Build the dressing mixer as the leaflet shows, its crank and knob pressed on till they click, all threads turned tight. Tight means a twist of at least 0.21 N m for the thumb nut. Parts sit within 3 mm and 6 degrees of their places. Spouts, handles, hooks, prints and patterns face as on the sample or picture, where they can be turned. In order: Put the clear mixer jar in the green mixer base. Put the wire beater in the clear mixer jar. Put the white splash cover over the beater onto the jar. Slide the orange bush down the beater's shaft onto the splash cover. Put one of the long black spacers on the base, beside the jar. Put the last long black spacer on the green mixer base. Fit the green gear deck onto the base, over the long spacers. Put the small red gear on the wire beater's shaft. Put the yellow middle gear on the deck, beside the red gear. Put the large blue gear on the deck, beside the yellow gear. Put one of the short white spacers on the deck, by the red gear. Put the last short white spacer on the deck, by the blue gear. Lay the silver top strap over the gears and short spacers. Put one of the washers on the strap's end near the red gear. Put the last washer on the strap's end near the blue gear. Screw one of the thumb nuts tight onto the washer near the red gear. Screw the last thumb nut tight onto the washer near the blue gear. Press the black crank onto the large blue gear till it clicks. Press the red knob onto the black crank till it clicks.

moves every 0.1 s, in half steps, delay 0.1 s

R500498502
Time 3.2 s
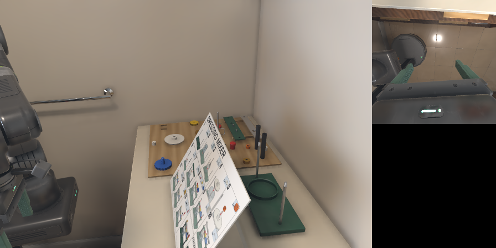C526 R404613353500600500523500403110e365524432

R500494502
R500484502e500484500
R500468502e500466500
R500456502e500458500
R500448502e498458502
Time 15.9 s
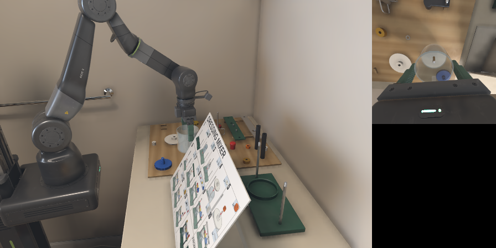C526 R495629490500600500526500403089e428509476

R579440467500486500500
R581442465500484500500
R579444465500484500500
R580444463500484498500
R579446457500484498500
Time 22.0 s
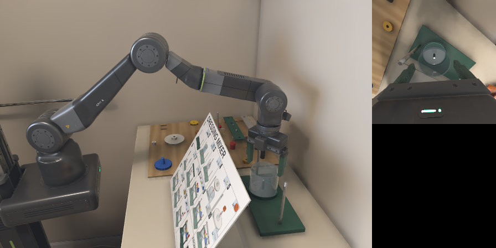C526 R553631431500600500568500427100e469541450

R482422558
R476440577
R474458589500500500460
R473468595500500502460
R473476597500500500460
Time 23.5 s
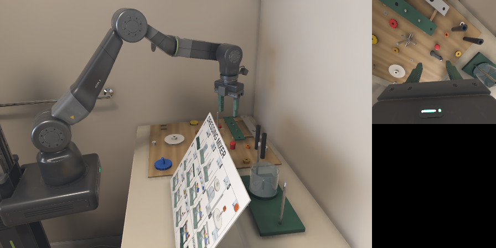C526 R533617505500600499569500427052e449526484

R473514597
R475512587
R477512573
R485512550
R492516525
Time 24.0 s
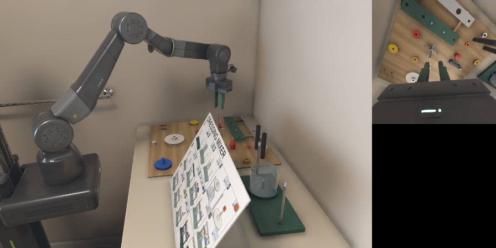C526 R527621529500600499569500427023e447529496

R495514507
hold
R498500498
hold
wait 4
R499498494
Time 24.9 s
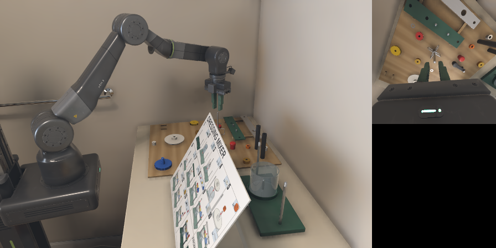C526 R526624531500600500569500427023e447531498

hold
hold
hold
R500506500
R500518500
R500534500
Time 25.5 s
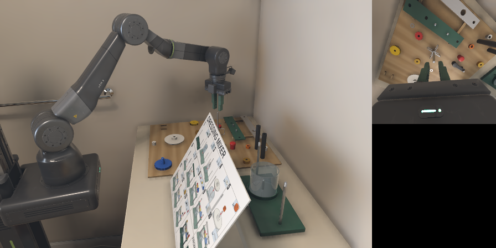C526 R527625530500600500569500427023e447531498

R498540498
R498534498
R498524498
hold
R498502498
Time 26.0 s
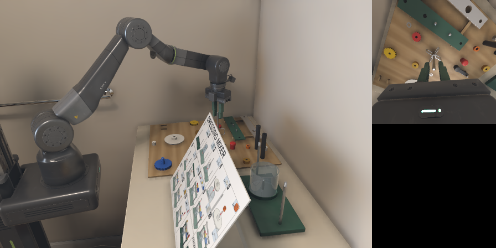C526 R527634531500600500569500427023e449534500

R498498498500500500477
hold
hold
hold
R498496498
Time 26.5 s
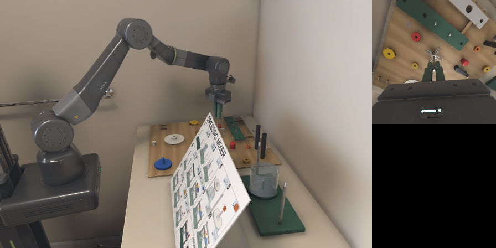C526 R527634531500600500569500427007e450534500

R498486498
R498472498
R498448498
R499430492
R505424472
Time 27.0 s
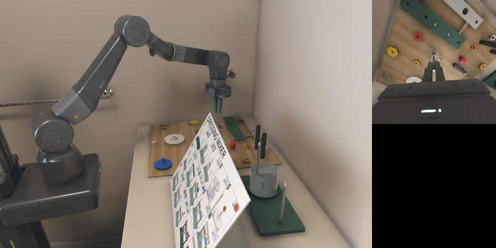C526 R527624530500600500569500427007e447531498

R513428449
R519438426
R521448412
R522452408500502500500
R522452408
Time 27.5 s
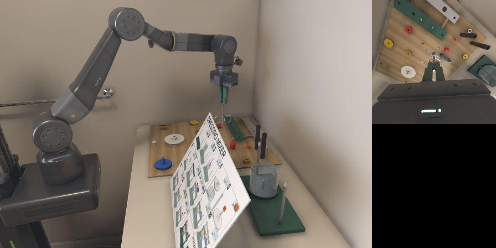C526 R532608511499600500568500427007e446524487

R522452408
R522452408
R522452408
R522452408
R522452408
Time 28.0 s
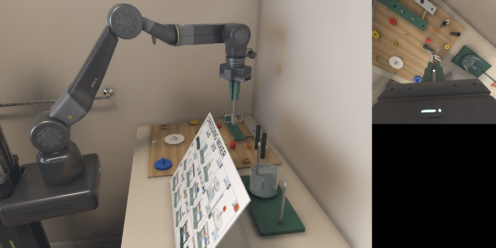C526 R538596488499600500568500427007e448522477

R522452408
R522456408
R522462408
R522470406
R522478406
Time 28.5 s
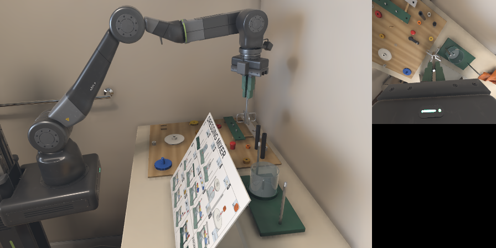C526 R546584460499600500568500427007e453524464

R518486420
R515494438
R510498453
R507502461
R511512451
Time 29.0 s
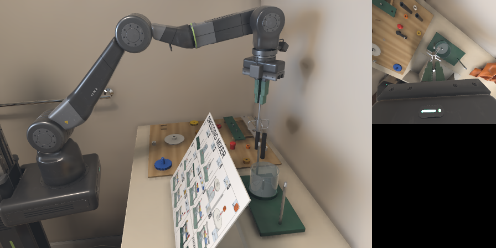C526 R550583444499600500568500427007e458528457

R515528440
R514556446500502498500
R509576461
R501582480
R497574495
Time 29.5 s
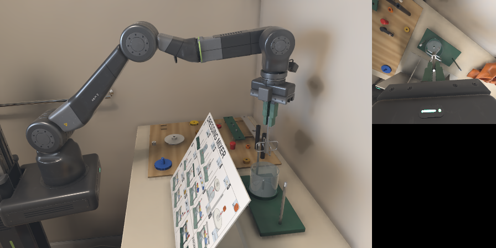C526 R554597430500600500568500426007e463533451

R496552501
R498530502
R498512502
hold
hold
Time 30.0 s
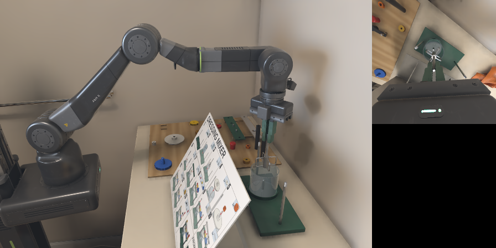C526 R554608430500600500568500426007e464535450

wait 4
R497498504
hold
R497498504
hold
hold
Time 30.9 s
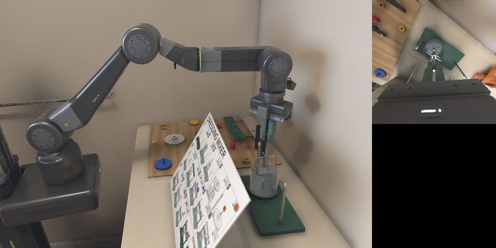C526 R554608431500600500568500426007e464535451

R496506501
R496518501
R498534502500500502500
R498546502
R498546502
R498534502500502500500
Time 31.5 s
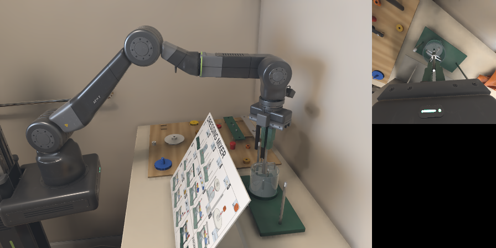C526 R553616431499600500568500426007e465537451

R498522502
R496516501
R496518501
R496524501
R498530502
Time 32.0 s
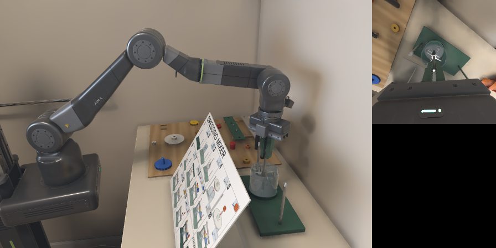C526 R553623431499600500567500426007e467539451

R498532502
R498524502
R498514502
hold
hold
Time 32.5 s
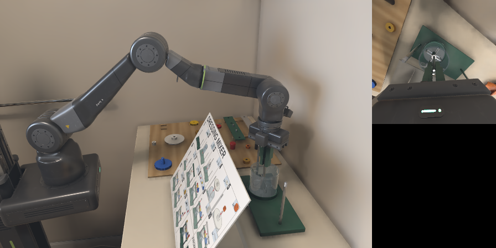C526 R553631431499600500567500426007e468541451

hold
R498500500500500500511
hold
hold
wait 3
R496490501
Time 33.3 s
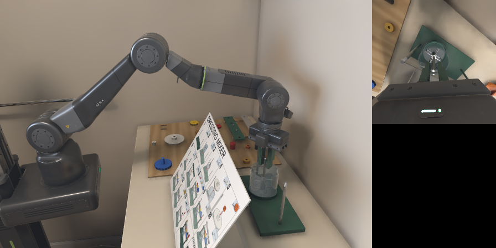C526 R554631431499600500567501426018e469542450

R496478501
R495462503
R495446505
R485446518
R469462537
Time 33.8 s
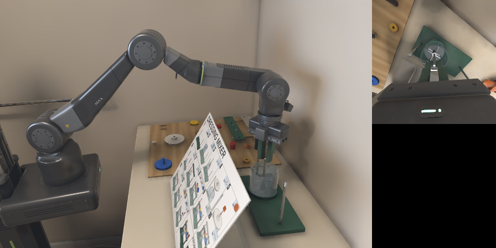C526 R553622431499600500567500426018e465537451

R451478559500498500500
R438484575
R431486583
R428492585
R428500585500500500523
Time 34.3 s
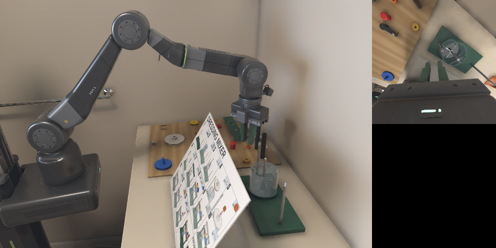C526 R538617450499600500568500426018e451522461

R429506583
R429514583500498500500
R431522581
R431528581
R431530579
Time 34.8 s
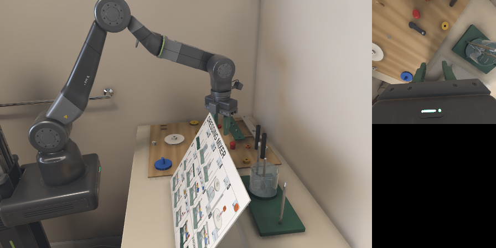C526 R521620471500600499568500427041e441515469

R431532579
R433532580
R433532580
R433532580
R431532579
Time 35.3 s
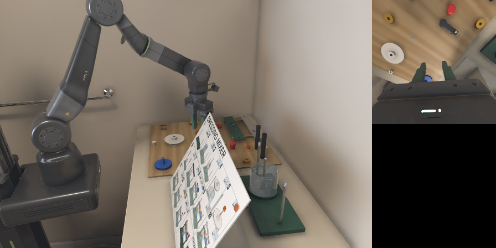C526 R502630493500600499568499427041e433512479

R431532579
R433532580
R433532580
R439536571502500500500
R450542554
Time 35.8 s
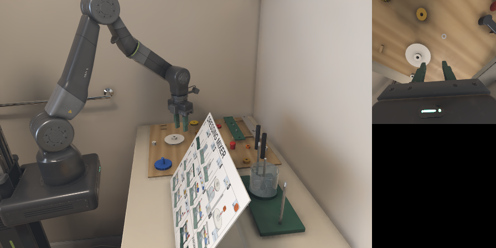C526 R484639516500600499568499427041e426512491

R468540535
R485532516
R493522503
hold
R498500498
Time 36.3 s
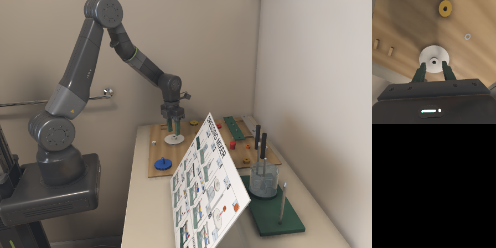C526 R476649525500600500568500427041e426516499

hold
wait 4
R499498496
hold
hold
hold
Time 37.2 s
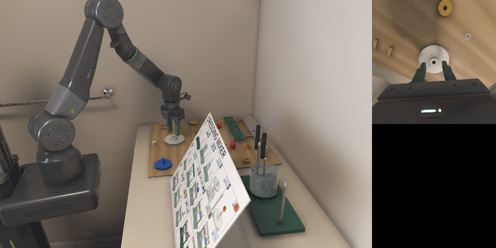C526 R476649524500600500568500427041e427516499

R498504498
R498510498
R498520498
R496524497
R496520497
R498514498
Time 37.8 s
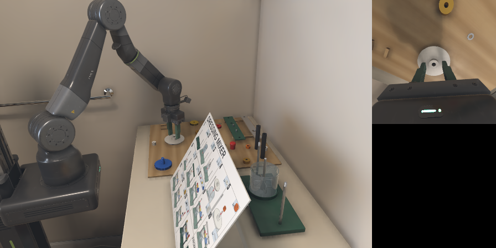C526 R476653524500600500568500427041e429519501

hold
hold
R498498498500500498480
hold
hold
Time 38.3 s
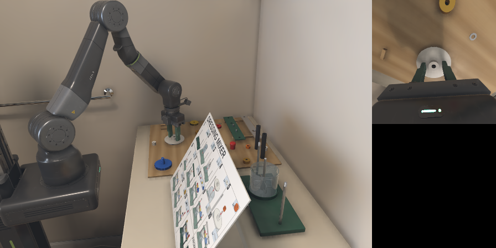C526 R476655524500600500568500427041e429520502

hold
R498496498
R498486498
R500470498500500500495
R505446493
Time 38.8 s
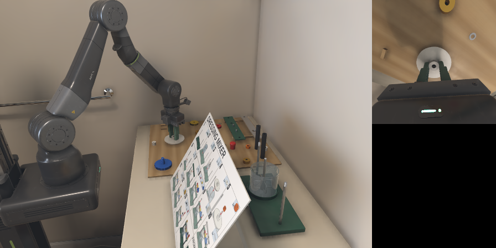C526 R476654524500600500568500427025e429519501

R511430482
R527428460
R545436439
R559450427
R564462422
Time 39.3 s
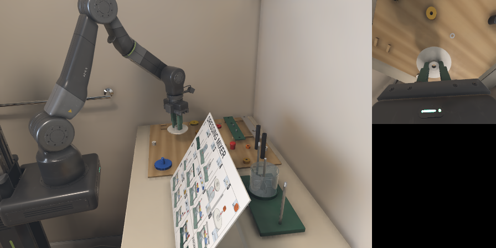C526 R484636514500600500568500427025e426511488

R565470418500500500500
R563470418
R563470418
R565468420
R565468420
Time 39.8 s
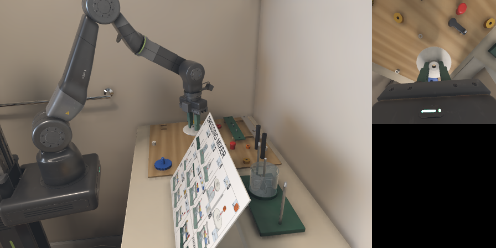C526 R501629494500600500568501427025e431511479

R565470418
R563470418
R563468420
R565468420
R565468420
